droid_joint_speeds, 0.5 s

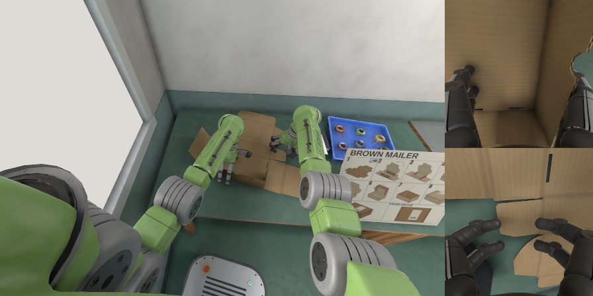R joints -5 38 23 29 39 -104 -49, 667 -118 807, 6 12 -99, 7 99 13, 44, tips 18 -31 132, 18 29 130, -18 30 130, -18 -30 131. L joints -11 -3 71 24 42 -120 50, 516 103 802, -9 -1 -100, -100 4 9, 126, tips 18 75 146, 18 -74 147, -18 -74 146, -18 74 147. Torso joints 688. Base. Camera 102 19 1526, 57 16 -80, 26 -96 0

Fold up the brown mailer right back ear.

[0.00, 0.06, -0.14, -0.06, -0.08, 0.10, -0.06, 0.63, 0.000, 0.001, -0.002, 0.000, 0.000, 0.000, 0.000, 0.000, 0.000, 0.000, 0.000, 0.000, 0.00, 0.00, 0.00, 0.00, 0.00, 0.00, 0.00, 0.00, 0.000, 0.000, 0.000, 0.000, 0.000, 0.000, 0.000, 0.000, 0.000, 0.000, 0.000, 0.000, 0.000, 0.000, 0.000, 0.000]
